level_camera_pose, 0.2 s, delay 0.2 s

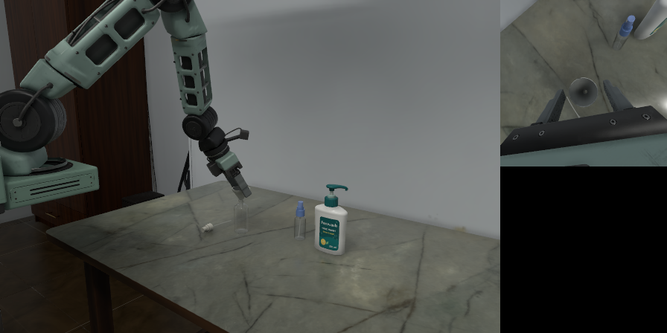R -28 299 1064, 45 86 22, 42 1 -91, 72. Camera 428, 0 22 98, 100 0 0
R493575516545586522542501409072

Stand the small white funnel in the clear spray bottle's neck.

R488563514546586522542501409100
